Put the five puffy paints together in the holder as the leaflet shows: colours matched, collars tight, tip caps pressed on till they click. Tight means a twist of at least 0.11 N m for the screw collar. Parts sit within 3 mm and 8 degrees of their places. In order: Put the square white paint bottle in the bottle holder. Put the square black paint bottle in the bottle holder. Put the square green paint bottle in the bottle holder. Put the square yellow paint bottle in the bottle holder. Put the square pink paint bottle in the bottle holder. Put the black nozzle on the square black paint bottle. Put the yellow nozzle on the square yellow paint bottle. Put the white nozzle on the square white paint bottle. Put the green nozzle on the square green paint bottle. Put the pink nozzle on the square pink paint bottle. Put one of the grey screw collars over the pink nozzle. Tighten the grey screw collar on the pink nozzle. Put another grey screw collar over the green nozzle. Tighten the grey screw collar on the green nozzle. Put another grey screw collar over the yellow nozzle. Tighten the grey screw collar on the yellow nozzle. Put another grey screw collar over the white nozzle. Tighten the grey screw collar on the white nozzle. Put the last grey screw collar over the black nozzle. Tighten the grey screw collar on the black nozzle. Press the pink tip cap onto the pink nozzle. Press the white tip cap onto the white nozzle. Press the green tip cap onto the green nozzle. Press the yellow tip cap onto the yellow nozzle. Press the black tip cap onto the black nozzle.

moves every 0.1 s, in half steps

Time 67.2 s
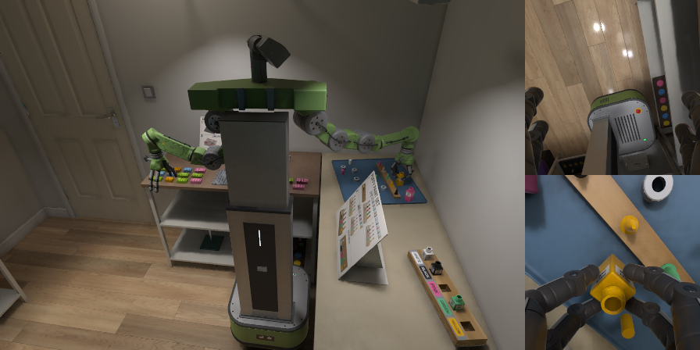C532 R675749625499600500426500567021t518481646i518518646m482518646r482483647e604675596 L356722599500600500545500589126t518574647i518426647m482426647r482574647e428684587

Rt500504501i500496501m500496501r500504501
Rt500505500i500495500m500495500r500506500
Rt500505500i500494500m500494500r500506500
Rt500506500m500494500r500502500
Rt500505498i500492497m500492497r500508496
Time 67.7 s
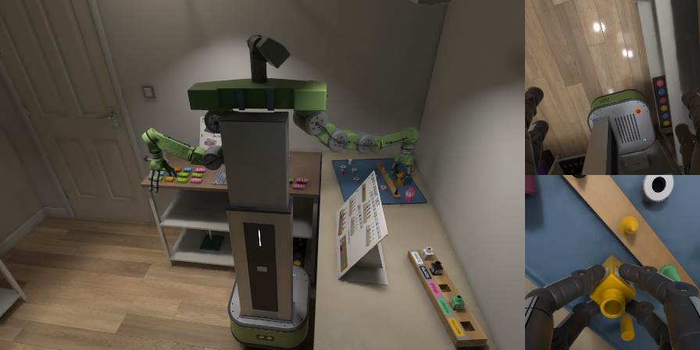C532 R675749625500600500426500567011t518487647i518514648m482514648r482487648e604676596 L356722599500600500545500589126t518574647i518426647m482426647r482574647e428684587

Rt500510495i500485493m500485493r500516492
Ri500484492m500484492r500518492
R498494499t500510495i500484492
R498476499m500485493
R499452497r500517492
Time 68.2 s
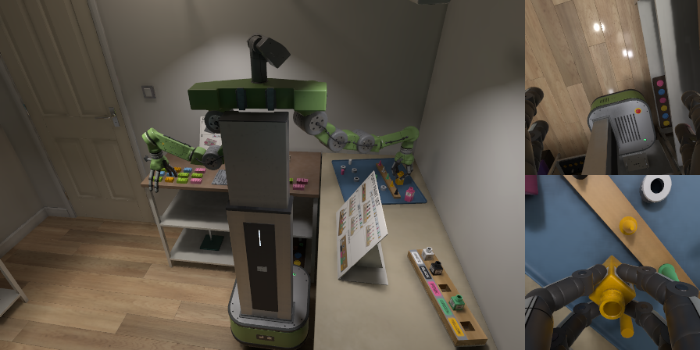C532 R675747625500600500426500567008t519488646i518512646m482512646r482488646e604676596 L356722599500600500545500589126t518574647i518426647m482426647r482574647e428684587

R499420497
R493400495t500511495i500484492m500484492r500518491
R471392487500494500500t500512494i500481491m500481491r500521490
R445398477499486502500t500514494i500479490m500479490r500523489
R420406467499474502500t499514493i500478489m500478489r500524488
